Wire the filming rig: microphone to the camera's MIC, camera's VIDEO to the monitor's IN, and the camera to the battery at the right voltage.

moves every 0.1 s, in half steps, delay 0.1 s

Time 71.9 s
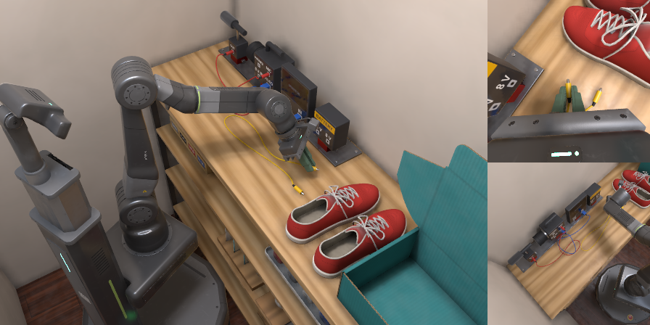C547 R538770492548586484468500405010e424689490

R503486521500464500500
R503488521500464500500
R504488521500464500500
R504488521500464500500
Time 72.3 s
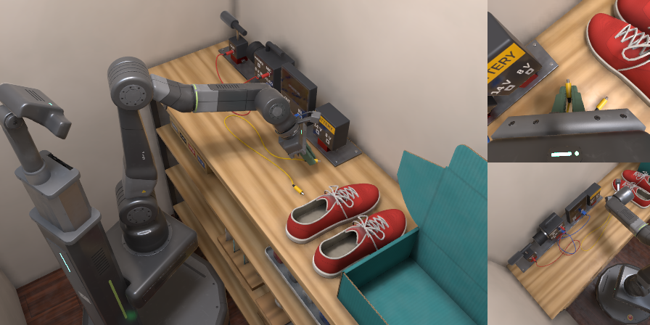C547 R539767496551586497494500400010e422688488

R504490523500464500500
R504490523500464500500
R504492523500464500500
R504492523502464500500
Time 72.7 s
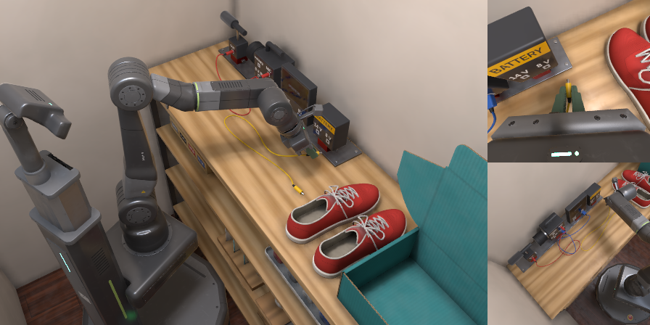C547 R540765501550586511521500402010e423688488

R504494523502466500500
R506498523500468500500
R510504524500472500500
R509508520500484500500
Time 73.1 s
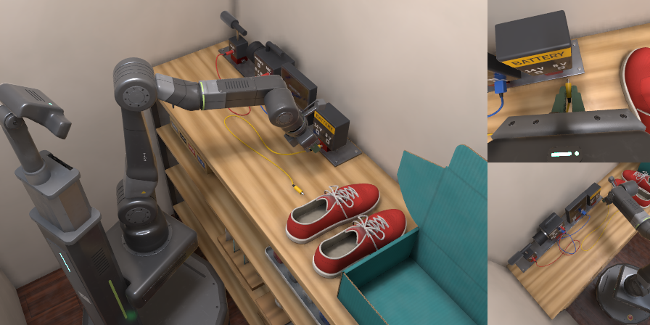C547 R542764506545586524545501411010e426689488

R506506513500494500500
R501502508
hold
R498500500
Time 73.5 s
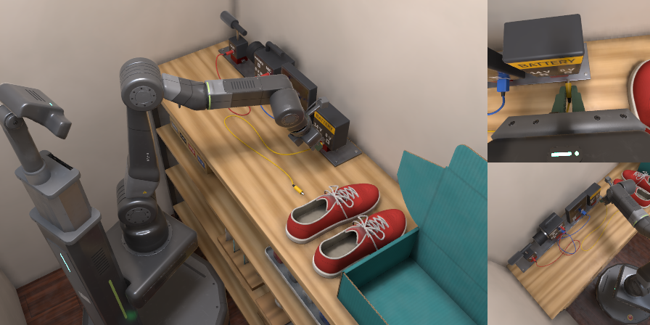C547 R544766509543586527552501415010e429689489

hold
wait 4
R504498503498498498500
R509498506
R517498509
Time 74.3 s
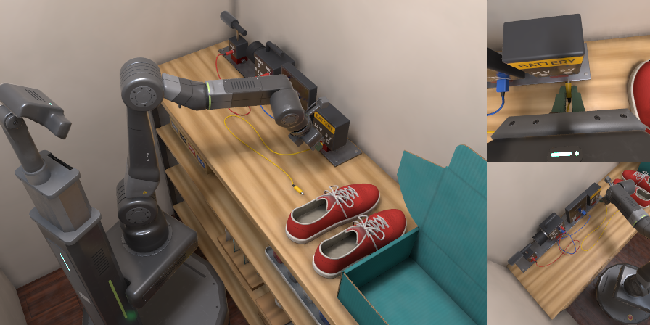C547 R544766509543586527552500415010e429690489

R522498512
R524498514
R522500516
R520500514500500498500
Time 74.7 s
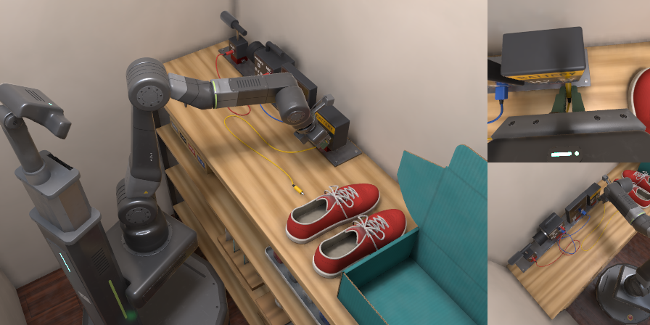C547 R548766511543586526553500415010e433691490

R516500511
R511500508
R505500505
R500500500
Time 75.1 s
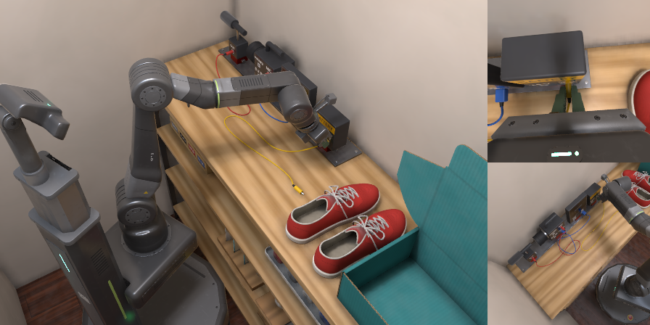C547 R548766511542587526553500415010e435691491

R496500499
R496500499
R496500499
hold
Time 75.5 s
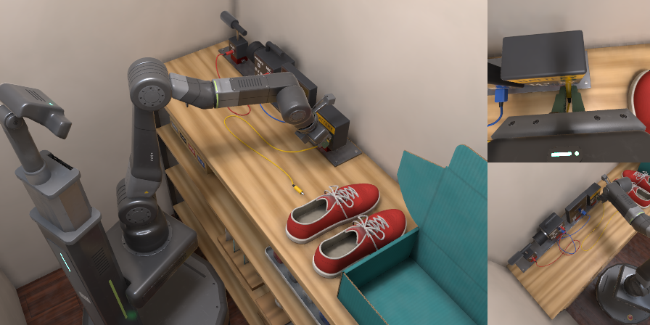C547 R548766511544586527553500415010e433691490

hold
R496500499500500500520
hold
hold
hold
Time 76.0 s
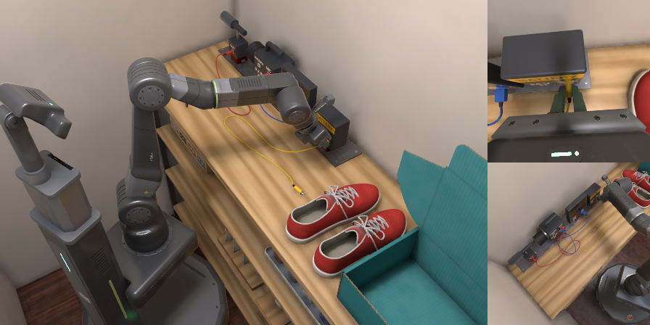C547 R548766511544586527553500415025e433690490

hold
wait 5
R498496502
hold
hold
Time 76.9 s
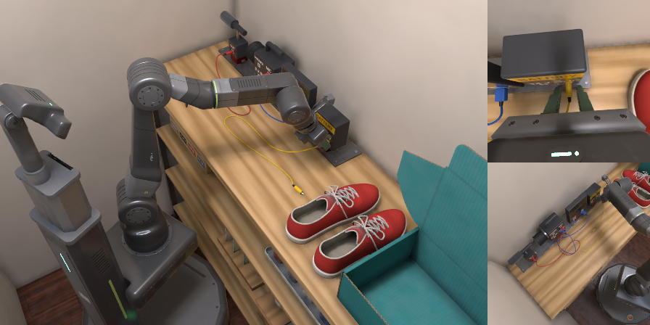C547 R548766511544586527553500415030e433690490

hold
R492480497500502500500
R487464492500506500500
R486466489500512500500
R488482490500516500500
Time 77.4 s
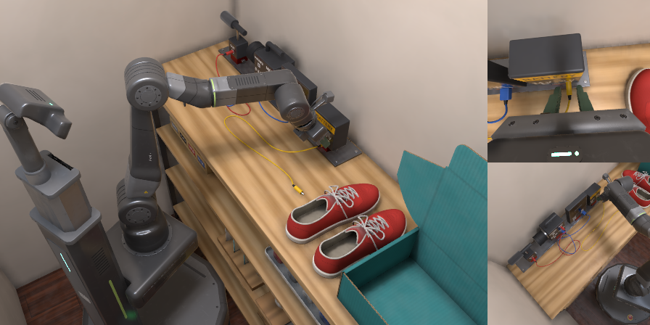C547 R547762511544586526551500414030e431690490

R486490485500524500500
R483490479500532500500
R480492472500536500500
R479498470500536500500
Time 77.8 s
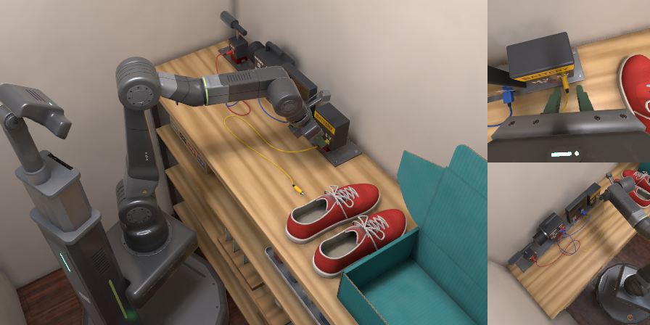C547 R544759507548586518535500406030e426689489

R479504470498536500500
R481504470498536500500
R481506470500536500500
R481508470500536500500
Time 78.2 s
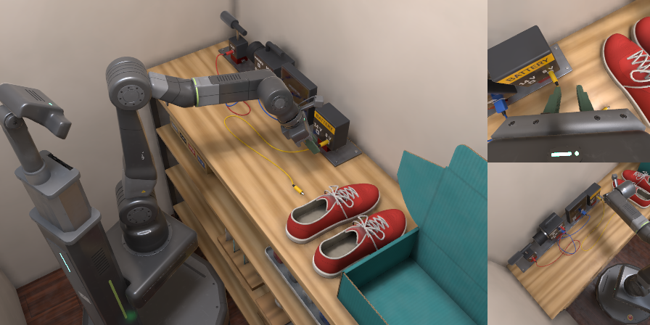C547 R540759501551586504509499400030e421688488

R481508470500536500500
R481508470500536500500
R481510470500536500500
R480510472500534500500
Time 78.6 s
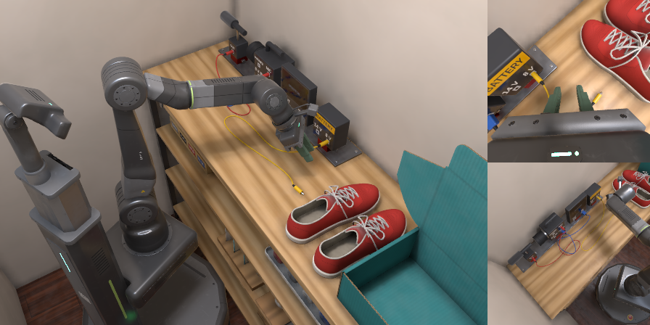C547 R536761494550586491482500402030e419688488

R480512472500534500500
R481512470500536502500
R483514471500536502500
R482514473500536500500
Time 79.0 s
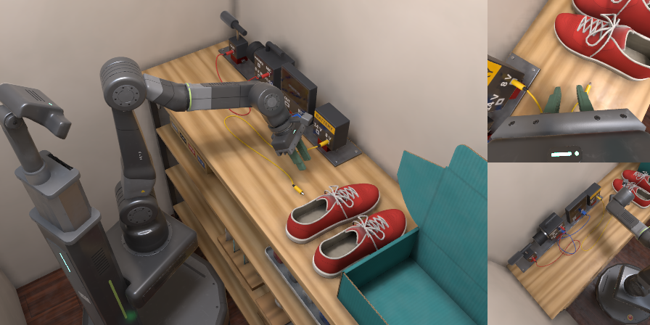C547 R532764488545586478457500410030e419688488

R482516473500536500500
R482516473500536500500
R486520475500536500500
R488520478500532500500
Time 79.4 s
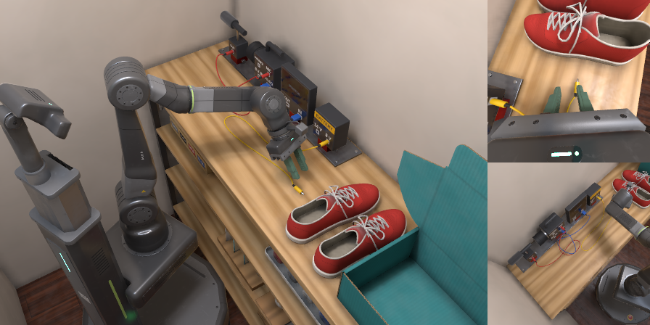C547 R529767482538587467434500425030e421688488

R493518485498524500500
R495514491500514500500
R499508496500506500500
hold
